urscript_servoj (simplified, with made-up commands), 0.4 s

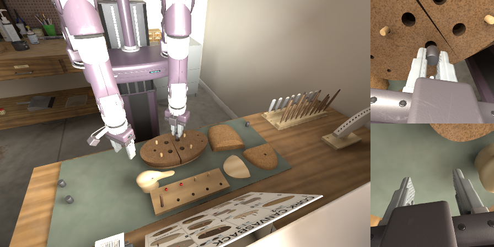R joints -11 37 35 97 1 11 -121, 398 -122 122, 0 0 -100, 75 66 0, 60. L joints -16 49 14 119 5 -2 -35, 353 108 110, 0 0 -100, -71 -70 0, 19. Torso joints 859. Base. Camera 874 -76 644, -70 30 -65, 36 93 4
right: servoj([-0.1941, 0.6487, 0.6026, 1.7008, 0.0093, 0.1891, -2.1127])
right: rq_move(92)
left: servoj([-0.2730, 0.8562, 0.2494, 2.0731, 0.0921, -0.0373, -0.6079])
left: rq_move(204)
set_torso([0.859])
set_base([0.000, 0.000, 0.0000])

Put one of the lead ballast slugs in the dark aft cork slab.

left: servoj([-0.2645, 0.9061, 0.2747, 2.0258, 0.0477, -0.0663, -0.5716])
left: rq_move(254)
set_base([0.000, 0.000, 0.0003])
